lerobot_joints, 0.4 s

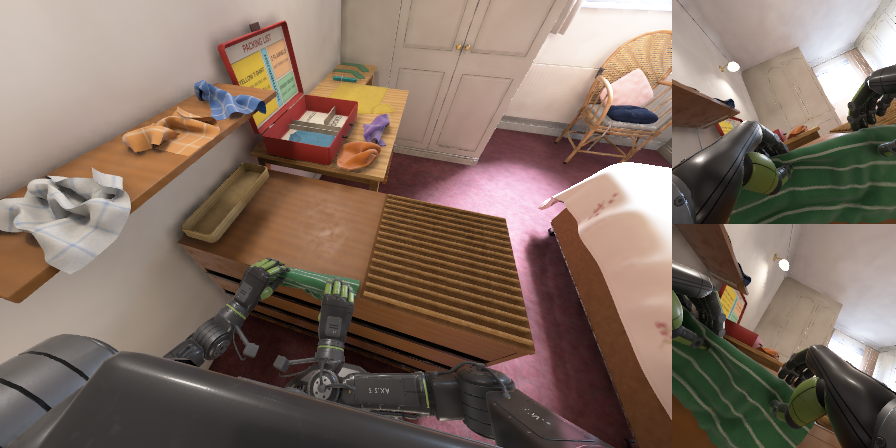R joints 24 7 -103 91 -69 -94 108, 342 85 717, 81 17 -56, 58 -6 81, 32, tips 15 23 125, 21 71 125, 4 71 125, -13 71 121, -27 73 109. L joints -34 37 -11 109 29 26 7, 360 225 729, 74 -39 -55, -58 6 -81, 0, tips 16 -43 121, 21 -59 125, 5 -55 123, -12 -62 120, -28 -61 109. Torso joints 345. Base. Head 12 50. Camera 95 18 1309, 63 13 -77, 21 -98 0
{"right_j1.pos": 24.1, "right_j2.pos": 7.2, "right_j3.pos": -102.7, "right_j4.pos": 91.4, "right_j5.pos": -69.2, "right_j6.pos": -94.0, "right_j7.pos": 108.4, "right_grip.pos": 34, "right_thumb_x.pos": 15.0, "right_thumb_y.pos": 23.5, "right_thumb_z.pos": 124.5, "right_index_x.pos": 21.0, "right_index_y.pos": 71.1, "right_index_z.pos": 125.2, "right_middle_x.pos": 3.8, "right_middle_y.pos": 70.5, "right_middle_z.pos": 125.3, "right_ring_x.pos": -12.6, "right_ring_y.pos": 71.3, "right_ring_z.pos": 121.4, "right_little_x.pos": -27.4, "right_little_y.pos": 73.4, "right_little_z.pos": 109.4, "left_j1.pos": -33.9, "left_j2.pos": 37.3, "left_j3.pos": -10.9, "left_j4.pos": 109.3, "left_j5.pos": 28.9, "left_j6.pos": 25.8, "left_j7.pos": 6.6, "left_grip.pos": 0, "left_thumb_x.pos": 15.8, "left_thumb_y.pos": -43.1, "left_thumb_z.pos": 121.4, "left_index_x.pos": 21.0, "left_index_y.pos": -58.8, "left_index_z.pos": 125.2, "left_middle_x.pos": 4.5, "left_middle_y.pos": -55.4, "left_middle_z.pos": 123.4, "left_ring_x.pos": -11.9, "left_ring_y.pos": -61.9, "left_ring_z.pos": 120.4, "left_little_x.pos": -27.7, "left_little_y.pos": -61.5, "left_little_z.pos": 108.9, "t1.pos": 344.6, "forward.pos": 0.0, "left.pos": 0.0, "turn_left.pos": 0.0, "pan.pos": 11.9, "tilt.pos": 50.0}

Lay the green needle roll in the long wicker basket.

{"right_j1.pos": 24.2, "right_j2.pos": 5.9, "right_j3.pos": -102.8, "right_j4.pos": 88.8, "right_j5.pos": -69.5, "right_j6.pos": -92.5, "right_j7.pos": 110.4, "right_grip.pos": 46, "right_thumb_x.pos": 14.9, "right_thumb_y.pos": 16.6, "right_thumb_z.pos": 124.5, "right_index_x.pos": 20.9, "right_index_y.pos": 77.1, "right_index_z.pos": 125.1, "right_middle_x.pos": 3.8, "right_middle_y.pos": 77.2, "right_middle_z.pos": 125.3, "right_ring_x.pos": -12.6, "right_ring_y.pos": 77.9, "right_ring_z.pos": 121.5, "right_little_x.pos": -27.5, "right_little_y.pos": 80.0, "right_little_z.pos": 109.5, "left_j1.pos": -33.9, "left_j2.pos": 37.3, "left_j3.pos": -10.9, "left_j4.pos": 109.3, "left_j5.pos": 28.9, "left_j6.pos": 25.8, "left_j7.pos": 6.6, "left_grip.pos": 0, "left_thumb_x.pos": 18.1, "left_thumb_y.pos": -59.3, "left_thumb_z.pos": 114.1, "left_index_x.pos": 20.2, "left_index_y.pos": -46.2, "left_index_z.pos": 120.9, "left_middle_x.pos": 4.6, "left_middle_y.pos": -52.4, "left_middle_z.pos": 122.4, "left_ring_x.pos": -11.9, "left_ring_y.pos": -62.4, "left_ring_z.pos": 120.4, "left_little_x.pos": -27.6, "left_little_y.pos": -60.6, "left_little_z.pos": 109.4, "t1.pos": 344.6, "forward.pos": 0.0, "left.pos": 0.0, "turn_left.pos": 0.0, "pan.pos": 11.8, "tilt.pos": 50.0}
